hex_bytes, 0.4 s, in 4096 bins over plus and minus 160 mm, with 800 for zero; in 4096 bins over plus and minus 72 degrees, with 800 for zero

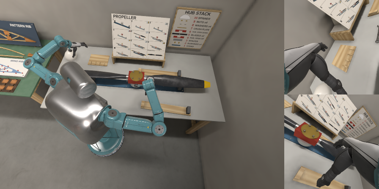R 89 906 557, 0 100 0, 31 0 95, 96, tips 15 -22 118, 21 115 118, 4 117 120. L -552 966 964, 1 100 -1, -57 0 -82, 96, tips 15 36 106, 21 -130 107, 4 -130 108. Base. Camera 1199, 4 88 47, 100 -4 0

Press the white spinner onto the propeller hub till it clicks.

8008008008008008000008008008008008008008008008002A37CC9467F5807527000800800800800800800800800800800800800
